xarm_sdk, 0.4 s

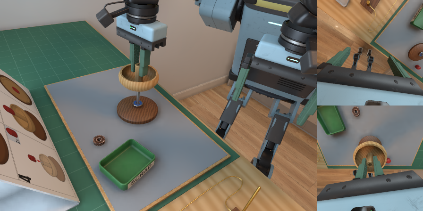R 500 -309 145, 0 0 -100, -18 -98 0, 19. L 502 -10 176, 0 0 -100, 0 -100 0, 110. Base. Camera 908 -41 426, -70 -35 -63, -51 86 9
right.set_servo_cartesian([500.3, -308.7, 145.2, 179.9, -0.3, -10.6])
right.set_gripper_position(146)
left.set_servo_cartesian([501.9, -10.2, 175.6, 180.0, 0.0, 0.1])
left.set_gripper_position(850)
base.move(0.0, 0.0, 0.0)

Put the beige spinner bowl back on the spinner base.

right.set_servo_cartesian([500.4, -308.6, 110.4, 180.0, -0.4, -10.5])
right.set_gripper_position(0)
left.set_servo_cartesian([501.7, -10.3, 175.7, 180.0, 0.0, 0.1])
